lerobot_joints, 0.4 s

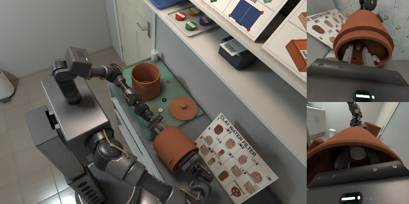R joints 65 63 -116 88 16 66 -153, 432 -288 152, -5 100 -7, 87 8 49, 51. L joints 50 17 -96 101 6 -9 -160, 428 -162 140, 20 -96 -17, -86 -9 -49, 29. Torso joints 852. Base. Camera 30 -645 1317, 32 49 -81, 85 -53 1
{"right_j1.pos": 65.4, "right_j2.pos": 63.1, "right_j3.pos": -115.7, "right_j4.pos": 87.8, "right_j5.pos": 15.9, "right_j6.pos": 66.0, "right_j7.pos": -153.0, "right_grip.pos": 46, "left_j1.pos": 50.3, "left_j2.pos": 17.1, "left_j3.pos": -96.4, "left_j4.pos": 100.7, "left_j5.pos": 6.3, "left_j6.pos": -8.9, "left_j7.pos": -160.1, "left_grip.pos": 26, "t1.pos": 851.9, "forward.pos": 0.0, "left.pos": 0.0, "turn_left.pos": 0.0}

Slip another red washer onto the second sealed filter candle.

{"right_j1.pos": 65.2, "right_j2.pos": 63.1, "right_j3.pos": -115.5, "right_j4.pos": 87.8, "right_j5.pos": 16.1, "right_j6.pos": 66.0, "right_j7.pos": -152.9, "right_grip.pos": 37, "left_j1.pos": 50.3, "left_j2.pos": 15.9, "left_j3.pos": -96.3, "left_j4.pos": 99.7, "left_j5.pos": 6.1, "left_j6.pos": -9.2, "left_j7.pos": -160.0, "left_grip.pos": 22, "t1.pos": 852.0, "forward.pos": 0.0, "left.pos": 0.0, "turn_left.pos": 0.0}
